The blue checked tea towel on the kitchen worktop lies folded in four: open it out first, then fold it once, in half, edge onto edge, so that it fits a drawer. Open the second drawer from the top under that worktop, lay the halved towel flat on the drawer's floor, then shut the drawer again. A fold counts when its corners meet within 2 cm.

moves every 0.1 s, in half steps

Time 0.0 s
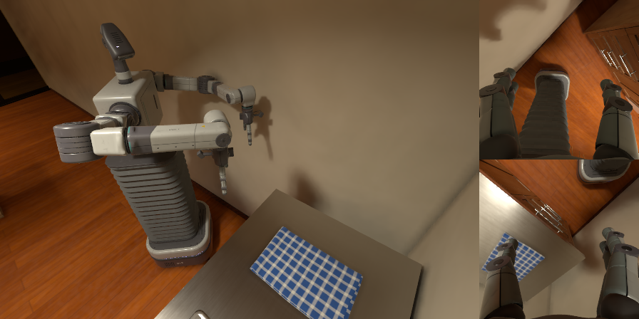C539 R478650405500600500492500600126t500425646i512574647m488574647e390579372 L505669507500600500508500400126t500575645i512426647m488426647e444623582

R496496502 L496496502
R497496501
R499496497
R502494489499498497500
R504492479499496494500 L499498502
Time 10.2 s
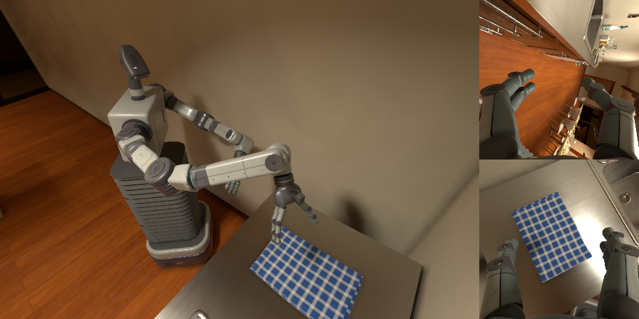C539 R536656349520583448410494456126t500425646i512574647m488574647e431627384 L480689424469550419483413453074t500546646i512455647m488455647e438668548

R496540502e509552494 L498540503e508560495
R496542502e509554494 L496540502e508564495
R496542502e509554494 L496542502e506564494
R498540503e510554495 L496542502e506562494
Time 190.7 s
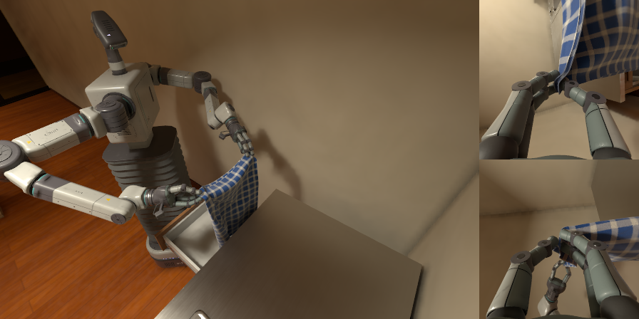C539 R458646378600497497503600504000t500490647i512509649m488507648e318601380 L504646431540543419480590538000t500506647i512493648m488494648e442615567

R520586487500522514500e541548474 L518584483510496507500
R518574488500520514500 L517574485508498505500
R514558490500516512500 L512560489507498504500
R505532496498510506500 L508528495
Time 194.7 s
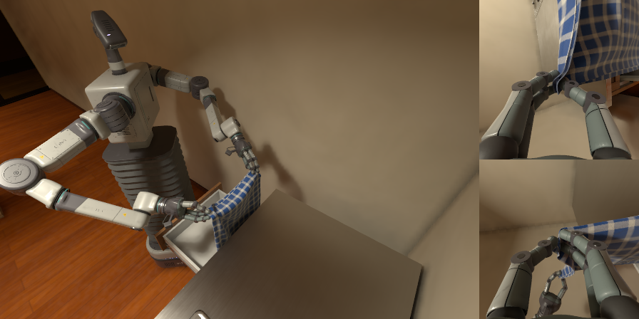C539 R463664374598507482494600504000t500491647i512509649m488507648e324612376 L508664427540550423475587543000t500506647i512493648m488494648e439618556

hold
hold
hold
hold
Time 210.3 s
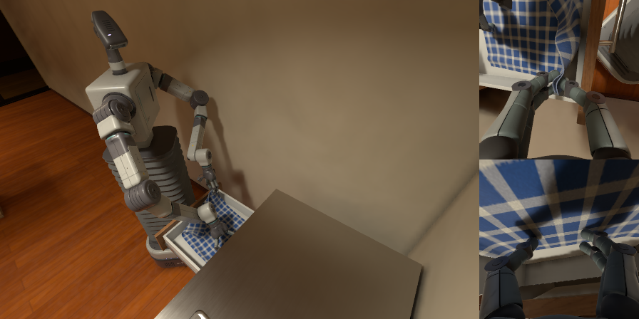C539 R473778405544580458577491563065t500458645i512541646m488540647e400657392 L448748478512595471429529564000t500506647i512493648m488494648e430647580

R499502502
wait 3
Ri500500501
Rt500499500 L500498500
hold
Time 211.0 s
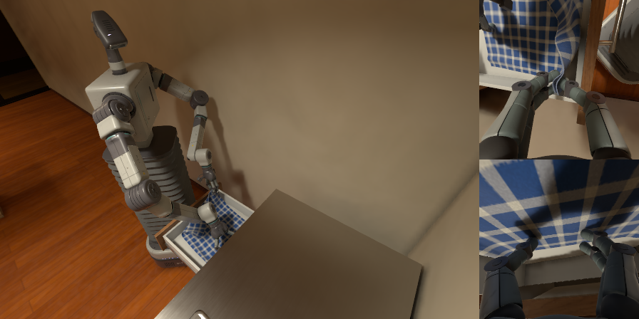C539 R473778405544580458577491563066t500458645i512540647m488540647e400657393 L448748478512595471429529564000t500506647i512493648m488494648e430647579

R497502501
Ri500501500 L499498502
hold
R500502500i500501500
R507502493500500500500 L504502498
R517500485498498499500 L507508493
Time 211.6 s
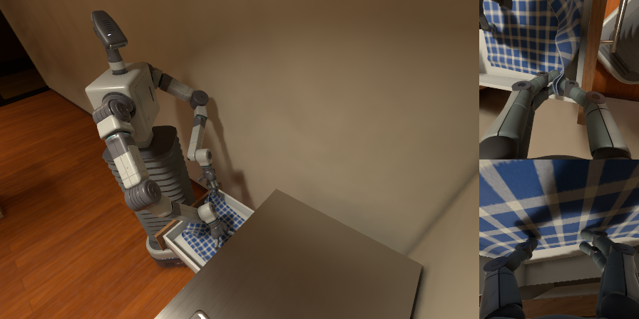C539 R473778405544580458577491563066t500457645i512540646m488540647e400657393 L448748478512595471429529564000t500506647i512493648m488494648e430647579

R529500474498496499500t500500501i500502501 L509512489502500501500
R538500468499496497500 L513514487503500502500
R541500462498496496500 L514516485503498502500
R543500464498494496500t500501500 L514518485504498501500
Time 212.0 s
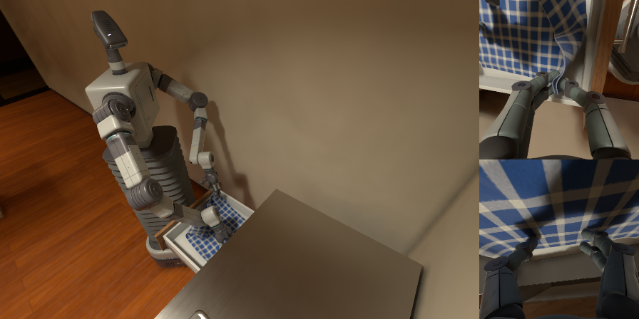C539 R480778399546579458575491565067t500457646i512542647m488540647e402657394 L451752475511596473428527564000t500506647i512493648m488494648e429648573

R546500463498494496500i500499500 L514518485
R546500463498494496500 L517516485503500502500
R543500464498494496500 L514516485503500502500e495500461
R542500465498494496500i500499500 L514516485e495500461
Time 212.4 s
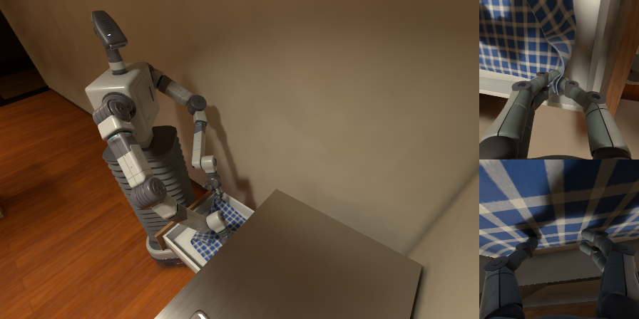C539 R489778391549577459572491569066t500458645i512542647m488540647e404658397 L455756472510596476428524565000t500506647i512493648m488494648e427650566

R537500469498496496500 L512514489502498501500
R528500475498496496500 L508510491502498501500
R516500487i500499500 L505504496
hold
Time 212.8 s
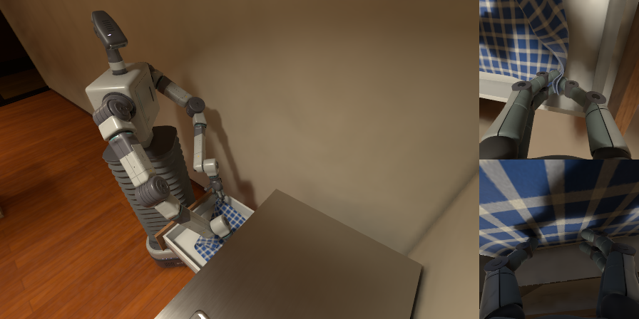C539 R495778386551575459570490570066t500458645i512541647m488540647e406660400 L457759470510597477427523564000t500506647i512493648m488494648e426650561

R501500498
Ri500499500 L499496502
hold
hold
R485482512492490505500t500503500i500497500m500497500
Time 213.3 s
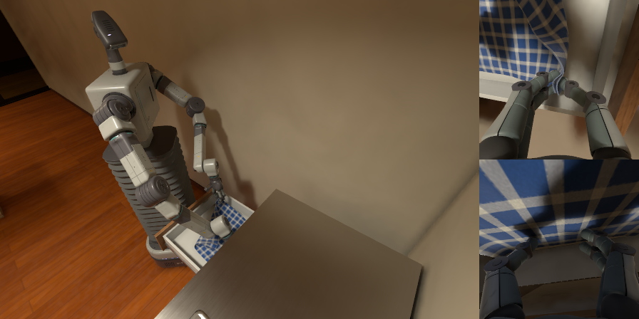C539 R495778386551575459570491571066t500458645i512541647m488540647e407660400 L457759470510597477427523564000t500506647i512493648m488494648e426650561

R471466522483478511500t500505500i500495500m500495500
R463460524485468516500t500505500i500495500e496454447
R463464524490464520500t500505500i500495500m500495500
R460466521492462523500t500502500i500498500m500498500
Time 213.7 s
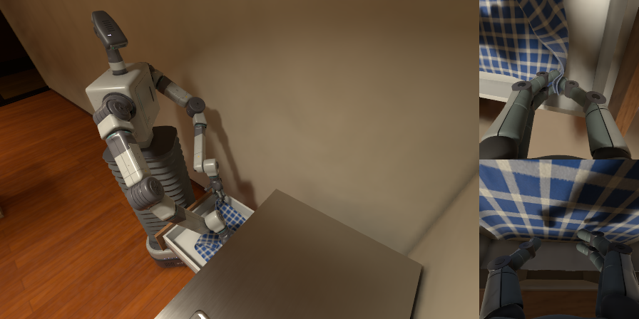C539 R488771391551578463552506585054t500464645i512535647m488535647e405651390 L457759470510597477427523564000t500506647i512493648m488494648e426650561

R457468525494460527500t500506499i500495499m500495499
R457470522494458527500t500501500i500499500m500499500
R457470525494458527500t500505499i500496499m500496499
R459474523494458527500t500499500i500500501m500501500
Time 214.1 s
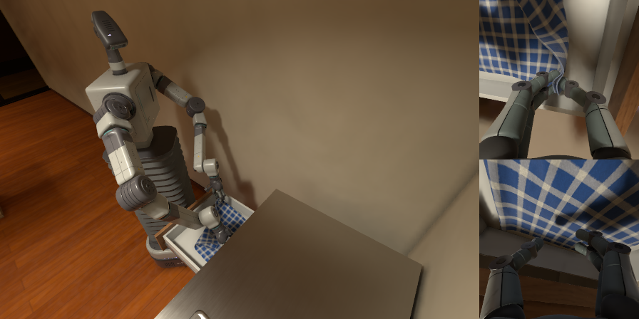C539 R480766396545585474523517596047t500468645i512532646m488532646e403641382 L457759470510597477427523564000t500506647i512493648m488494648e426650561

R461476523497458527500m500501500
R469482518498456525500
R477486514499456523500
R480488513499456523500
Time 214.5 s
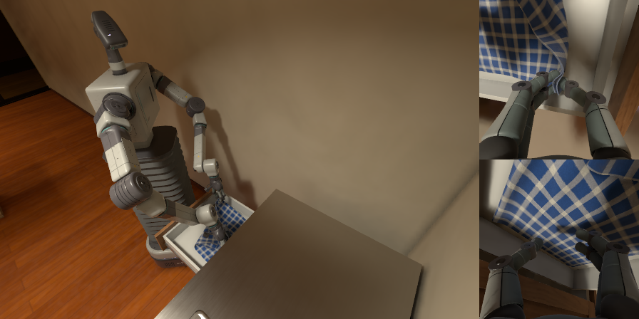C539 R474763399536592486489520597050t500466645i512533647m488533646e403634377 L457759470510597477427523564000t500506647i512493648m488494648e426650561

R481490511499456523500e519468496
R480492516500456522500i500500499e524470499
R481490514500454522500e525472502
R478490515499456523500e518478502
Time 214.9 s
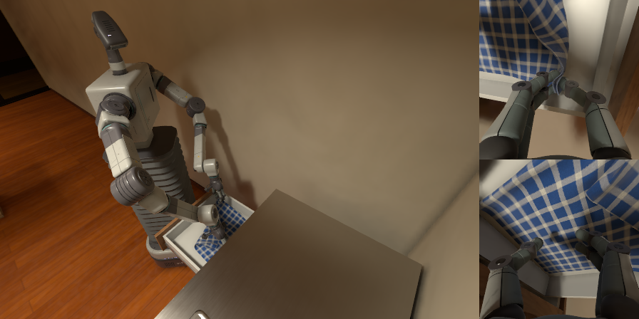C539 R470762402525597495456516588050t500466645i512533646m488533646e407627377 L457759470510597477427523564000t500506647i512493648m488494648e426650561

R481490514499454523500e517484504
R480492516499454523500e509496504
R484492513500454522500e511498505
R481492514500456522500e520496510
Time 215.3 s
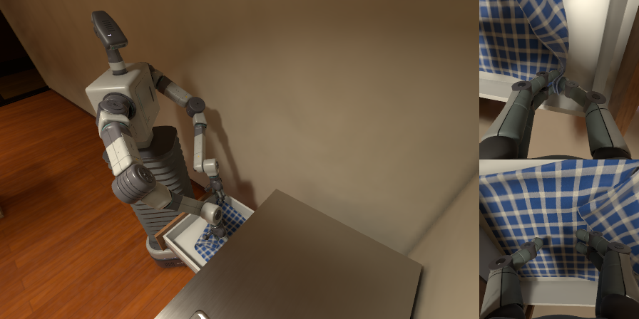C539 R466761405510599501428507569050t500466645i512533646m488533646e409625377 L457759470510597477427523564000t500506647i512493648m488494648e426650561

R486494515500456522500
R486494515500454522500
R484496513500454522500e519508515
R485496512503454521500e516512513
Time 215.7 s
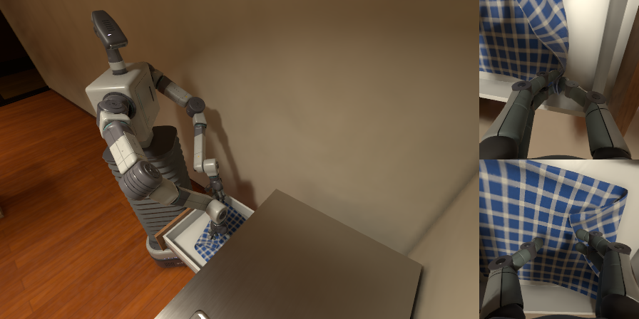C539 R463761408494600502410494543050t500466645i512533646m488533646e413624380 L457759470510597477427523564000t500506647i512493648m488494648e426650561

R483498511505454522500
R491498511506456520500
R492500509507458519500
R496500507504472512500
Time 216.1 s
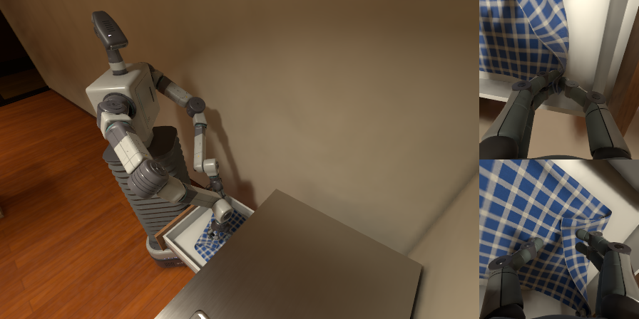C539 R461761409480598502403480514050t500466645i512533646m488533646e418626383 L457759470510597477427523564000t500506647i512493648m488494648e426650561

R496498502501488506500
hold
hold
R495498533501490510500t500496500i500503500m500503500
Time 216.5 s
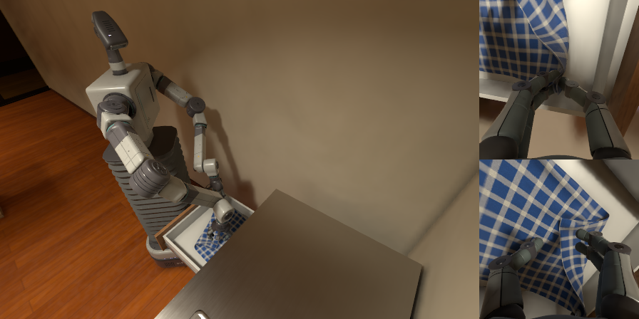C539 R460761409478598502403478511050t500466645i512533646m488533646e419627384 L457759470510597477427523564000t500506647i512493648m488494648e426650561

R492502564500482522500t500492500i500508500m500508500
R492502581499476528500
R490502582499476528500m500505500e554530571
R487504578500476529500e549532578
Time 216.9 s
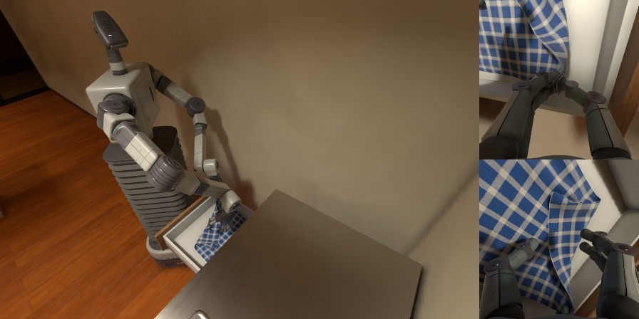C539 R458762425460592497408460496065t500459645i512541646m488541646e428632395 L457759470510597477427523564000t500506647i512493648m488494648e426650561

R488508573500476526500
R484524564500484519500
R484538554499492509500
R485542538
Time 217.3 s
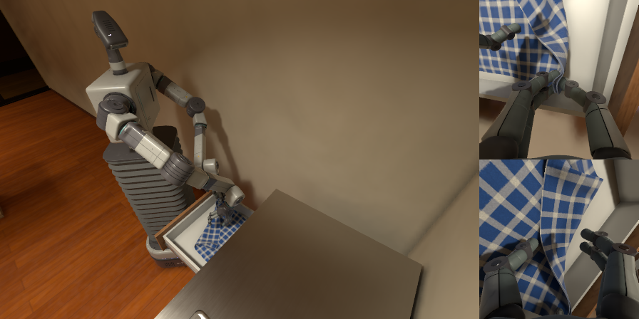C539 R455768437450586492415450487066t500458645i512541646m488541646e433640409 L457759470510597477427523564000t500506647i512493648m488494648e426650561

R486536529
R474520514500500500500
R459506504e495498490
R454496497e495488475
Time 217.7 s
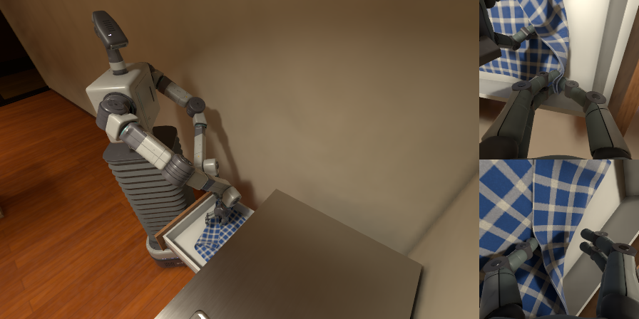C539 R449773440450586492415450487066t500458645i512541646m488541646e433644412 L457759470510597477427523564000t500506647i512493648m488494648e426650561

R456496495e493488474
R465496484e489492476
R478496471
R489496459
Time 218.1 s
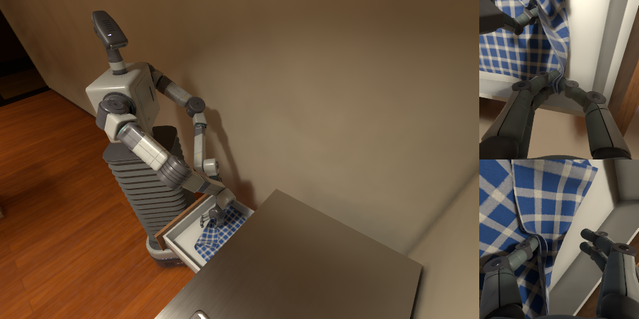C539 R443772435450586492415450487066t500458645i512541646m488541646e431641406 L457759470510597477427523564000t500506647i512493648m488494648e426650561

R492498457
R498496456
R498496456
R499496454
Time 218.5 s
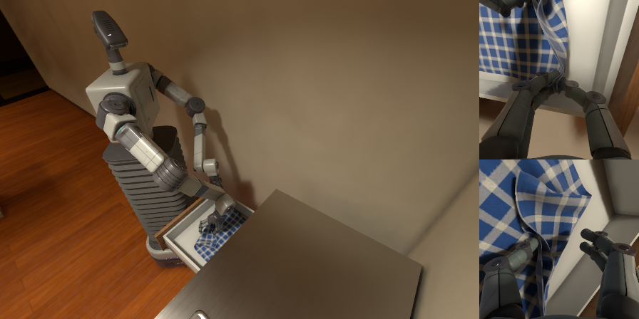C539 R443772426450586492415450487066t500458645i512541646m488541646e428640402 L457759470510597477427523564000t500506647i512493648m488494648e426650561

R496498455
R496496455e494494487
R496496455e496494488
R498496456e493496488
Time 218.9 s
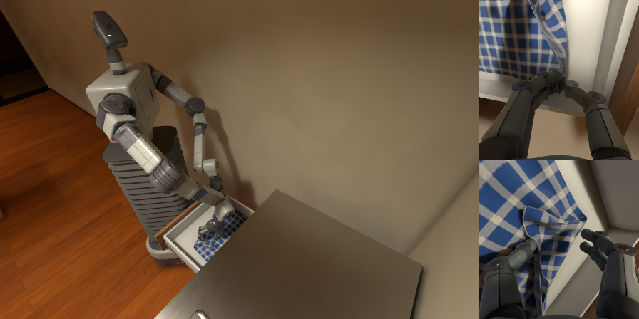C539 R443773416450586492415450486066t500458645i512541646m488541646e427639399 L457759470510597477427523564000t500506647i512493648m488494648e426650561

R497496457e490498489
R498496475
hold
R497498501
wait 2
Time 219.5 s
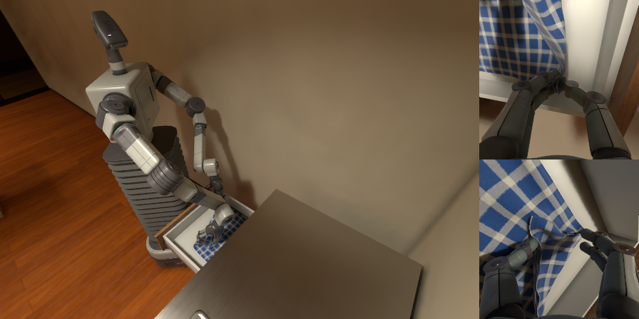C539 R443773411450586492415450487066t500458645i512541646m488541646e425639397 L457759470510597477427523564000t500506647i512493648m488494648e426650561

R499496502
hold
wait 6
R502498501t500505500i500495500m500495500
R504500501
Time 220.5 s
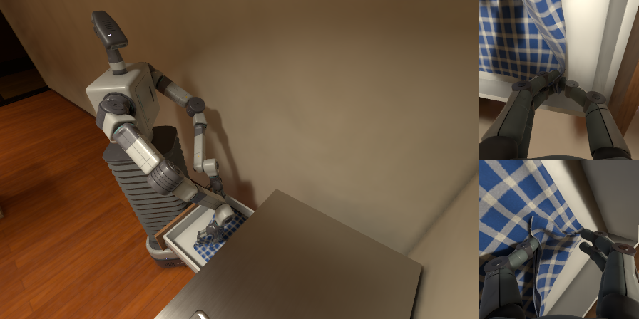C539 R443773411450586492415450487061t500460645i512539646m488539646e425639397 L457759470510597477427523564000t500506647i512493648m488494648e426650561

R506502499t500505500i500495500m500495500
R504500498t500505500i500495500m500495500
R504500498t500505500i500495500m500495500
R503500499t500504500i500495500m500495500
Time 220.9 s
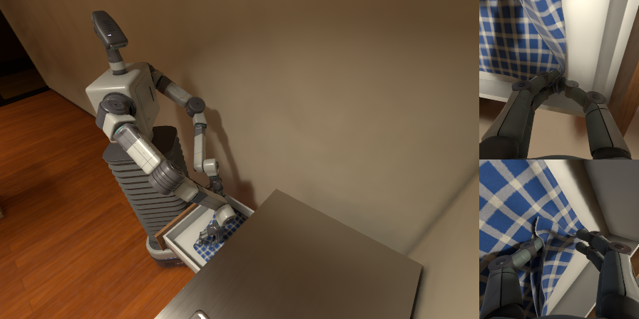C539 R444774411450586492415450487050t500466645i512533646m488533647e426640398 L457759470510597477427523564000t500506647i512493648m488494648e426650561

R503500499t500504500i500495500m500495500
R504500498t500504500i500495500m500495500
R504500498t500504500i500496500m500495500
R503500499t500504500i500495500m500495500
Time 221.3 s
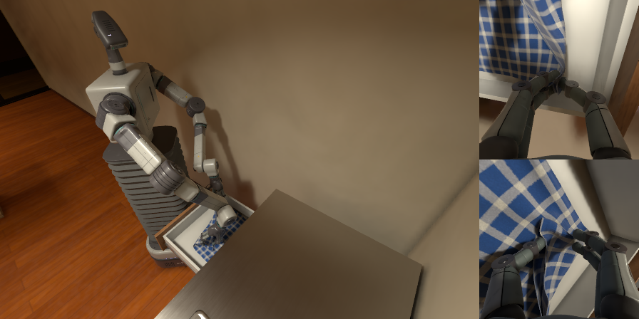C539 R445774410450586492415450487040t500471645i512528646m488527647e426641399 L457759470510597477427523564000t500506647i512493648m488494648e426650561

R502500501t500504500i500496500m500495500
Rt500504500i500496500m500495500
R501498503t500504500i500496500m500495500
R501498503t500504500i500496500m500495500
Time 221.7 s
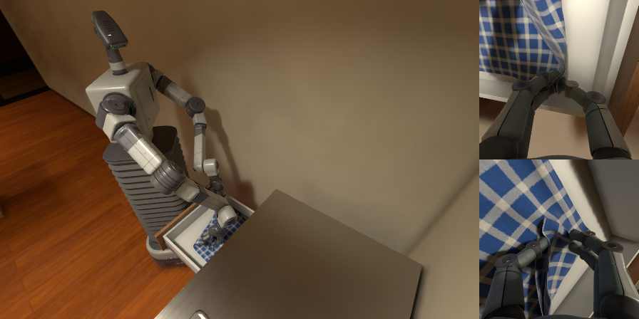C539 R446775410450586492415450487030t500476645i512523646m488522647e426642400 L457759470510597477427523564000t500506647i512493648m488494648e426650561

R499500502t500504500i500496500m500495500
R499500502t500504500i500496500m500495500
R499500502t500504500i500496500m500495500
Rt500504500i500496500m500495500
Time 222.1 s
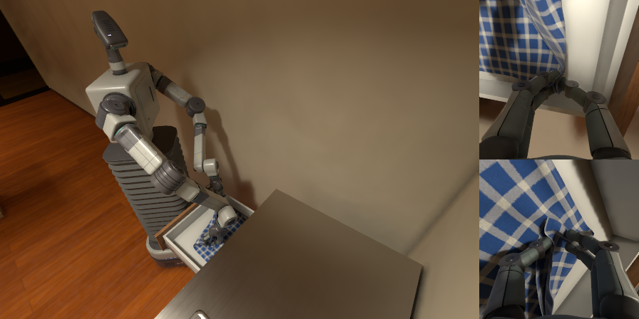C539 R446776411450586492415450487020t500480645i512518646m488516647e426642401 L457759470510597477427523564000t500506647i512493648m488494648e426650561

R500500500t500504500i500496500m500495500
Rt500504500i500496500m500495500
Rt500504500i500496500m500495500
R496498502t500504500i500496500m500495500
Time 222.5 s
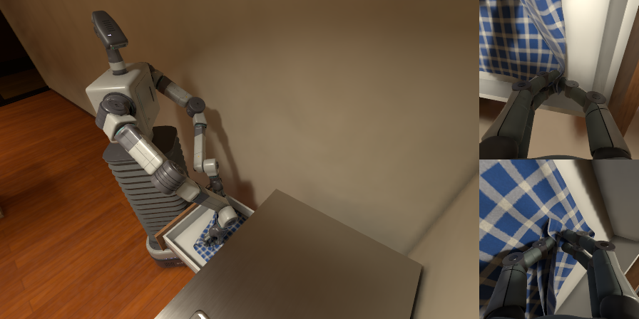C539 R446776411450586492415450487010t500485645i512514646m488510647e426643401 L457759470510597477427523564000t500506647i512493648m488494648e426650561

Rt500504500i500496500m500495500
Rt500504500i500496500m500495500
Rt500504500i500496500m500495500
Rt500504500i500495500m500495500
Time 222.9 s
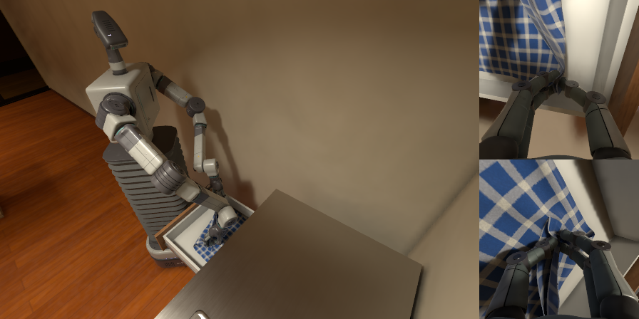C539 R446776411450586492415450487000t500490645i512509646m488504647e426643401 L457759470510597477427523564000t500506647i512493648m488494648e426650561

Rt500504500i500495500m500495500
Rt500504500i500495500
Rt500505500i500495500
Rt500506500i500495500
Rt500503499i500499500m500495498
Rt500508496i500495497m500492496
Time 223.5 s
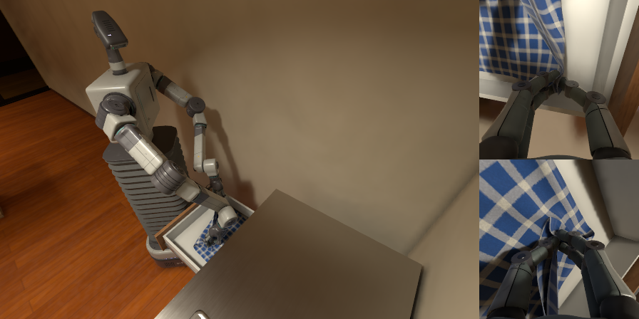C539 R446776411450586492415450487000t500492647i512505648m488504649e426643401 L457759470510597477427523564000t500506647i512493648m488494648e426650561

Rt500512494i500491496m500489495
Rt500514493i500490495m500487494
Ri500490496
R496496502501500498500
R484488506500506493500 L496498502502500501500
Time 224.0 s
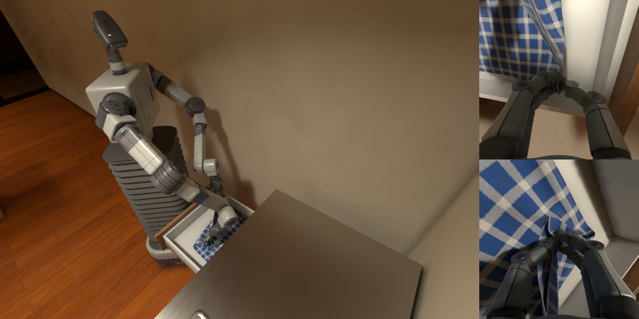C539 R446776411451587493414450486000t500493646i512503647m488503648e426643401 L457759470510597477427523564000t500506647i512493648m488494648e426650561

R472478510498512484500 L496500502
R462472514499518480500 L496500502504500501500
R459470519500518478500 L495500504
R456470519500520478500 L495500504
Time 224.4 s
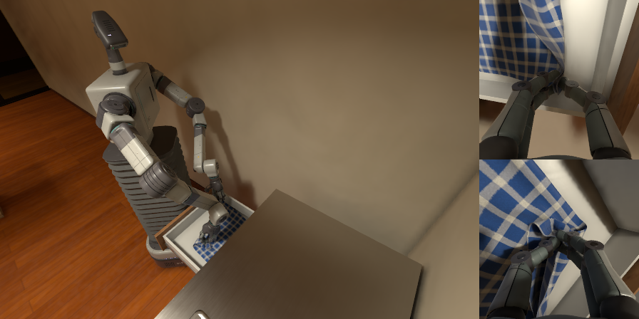C539 R440772413461592496408461496000t500493646i512503647m488503648e420634389 L457760470509597479427521565000t500506647i512493648m488494648e426650560

R456472519500520478500e446470443 L495502504502500501500e491510496
R459476519503520478500 L495502504503500502500e486516496
R460478517503518478500 L495502504503500502500e487516494
R460482514500520478500 L495504504
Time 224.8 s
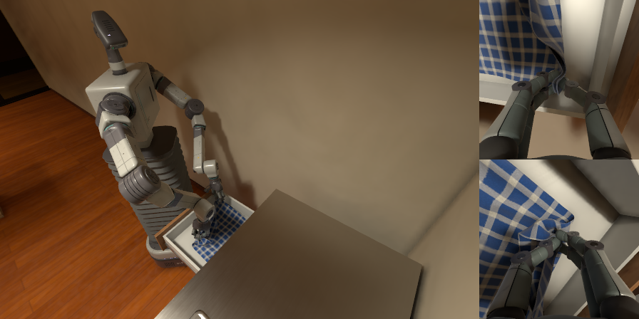C539 R432767417476597502403476509000t500493646i512503647m488503648e410629379 L456760471508598481427519565000t500506647i512493648m488494648e424653560

R460486514499522480500 L495506504503500499500
R464490515497522483500 L494506506504500501500
R464492515495524485500 L495506504
R465496513495526485500 L495506504503500502500
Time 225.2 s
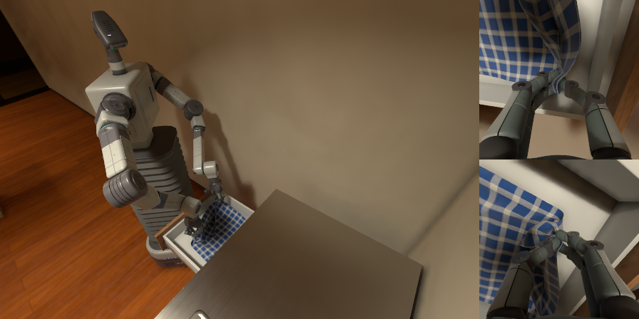C539 R425765420488599502404488525000t500493646i512503647m488502648e401627374 L455762472508598483426517566000t500506647i512493648m488494648e423654559

R466500511495526485500 L495506504503500502500
R467502510494524484500 L494508506503500502500
R466504511495524485500 L494510506504500501500
R466504511495524485500 L494510506
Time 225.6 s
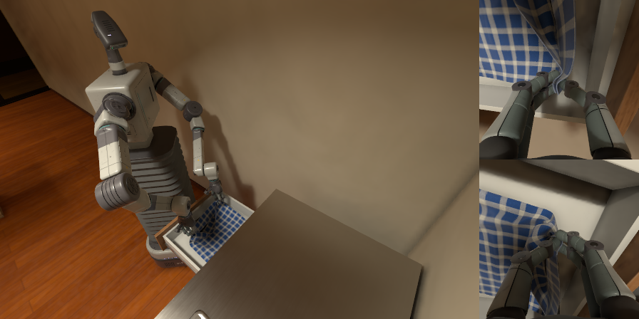C539 R418766422498600500409499541000t500494646i512503647m488502648e395629372 L454765472506599486426514566000t500506647i512493648m488494648e421654556

R467506510495526485500 L493508503502500501500
R467506510495526485500 L497510505503500502500
R472504510494522487500 L495508504
R481502507497514491500 L497504505503500499500
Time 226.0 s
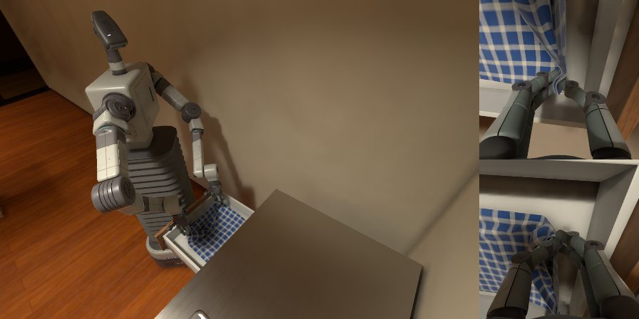C539 R412768424508600496418509556000t500494645i512503647m488502648e391632372 L454767473505599488426512566000t500506647i512493648m488494648e420655554

hold
L499496502
hold
hold
hold
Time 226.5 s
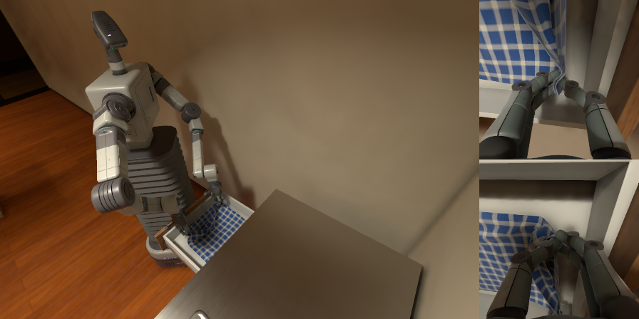C539 R412768424509599495420510559000t500494645i512503647m488502648e391633372 L453767473505599488426512566000t500506647i512493648m488494648e419656554

R496502502503500509500
R494510506510498518500
R495512508512498522500
R493512507512498522500
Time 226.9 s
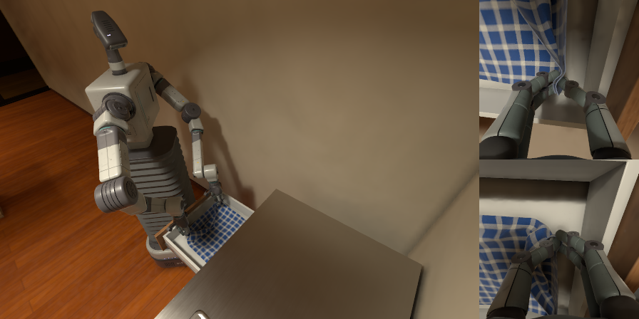C539 R411770425498600502418497558000t500494645i512503647m488502647e393633373 L454767473505599488426512566000t500506647i512493648m488494648e419656554

R496512507512498522500
R496514507514498523500
R495512508514498523500
R493512507512498522500
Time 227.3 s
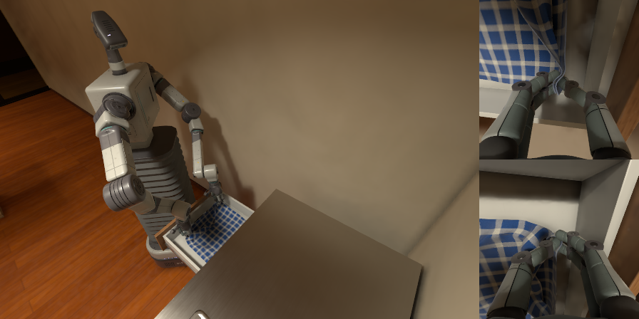C539 R410774427481598511419479555000t500494646i512502647m488502647e399633375 L454767473506599488426512566000t500506647i512493648m488494648e419656554

R493514507512498522500
R494512506510500521500
R496506507507500514500
hold
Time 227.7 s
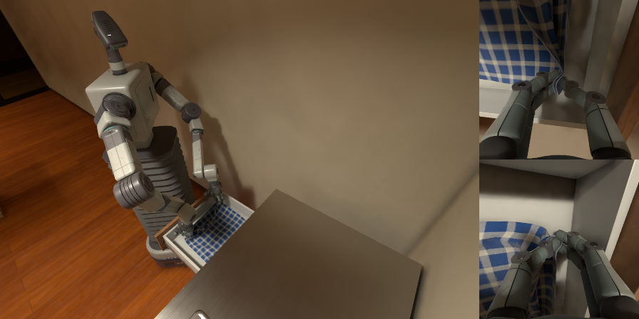C539 R409776428470594517422466553000t500494646i512502646m488502647e405635379 L454767473505599488426512566000t500506647i512493648m488494648e419656554

hold
hold
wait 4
Rt500510495i500494497m500492496
Rt500500498i500503499m500502498
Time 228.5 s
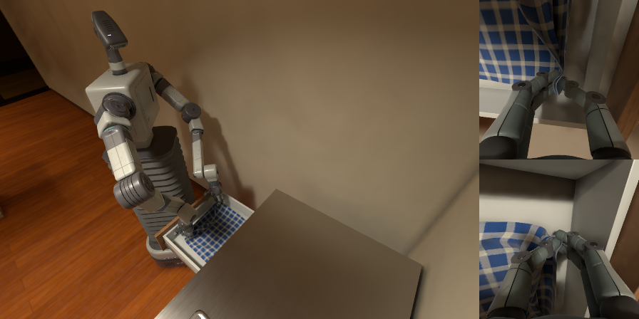C539 R409776428470594517422466553000t500494646i512502646m488502647e405635379 L454767473505599488426512566000t500506647i512493648m488494648e419656554

Rt500490500i500513500m500513499
Rt500486500i500514500m500517500
Rt500486501i500515501m500517500
Rt500492500i500508500m500515500
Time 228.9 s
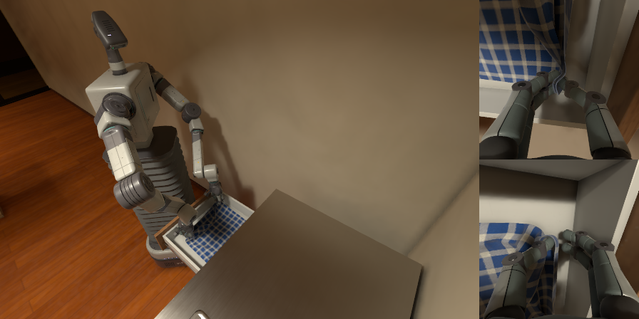C539 R409776427470594517422466553016t500482645i512515646m488513646e405635379 L454767473505599488426512566000t500506647i512493648m488494648e420656554

Ri500504500m500512500
Ri500501500m500509500
Rm500507501
hold
Rt500499501m500505502
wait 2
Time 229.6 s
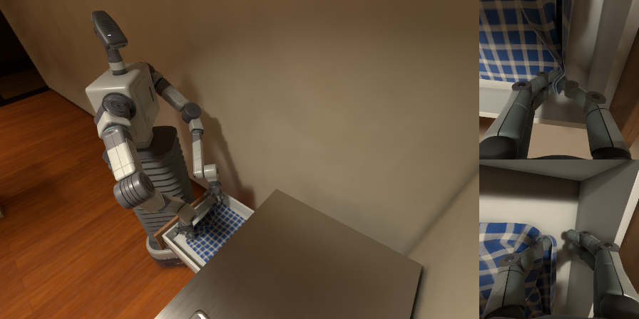C539 R409776427470594517422466553024t500479646i512519646m488521646e405635379 L454767473506599488426512566000t500506647i512493648m488494648e420656554

Rm500504501
Rt500500501m500503501
R494498501
R491498496m500503501
R487498491m500502501
R484498487t500500499
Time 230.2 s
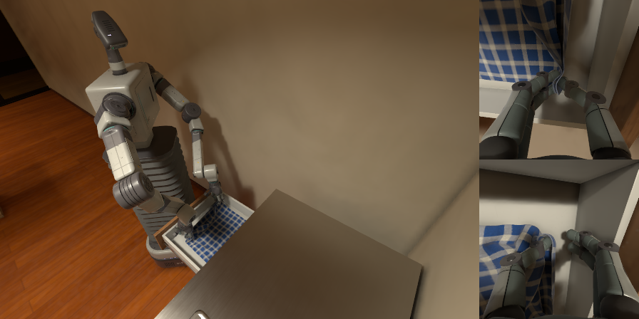C539 R408776426470594517422466553024t500479646i512519646m488521647e404635378 L453767473505599488426512566000t500506647i512493648m488494648e419656554

R484498487m500501501
R485500486
R487500487
R485498486m500499500
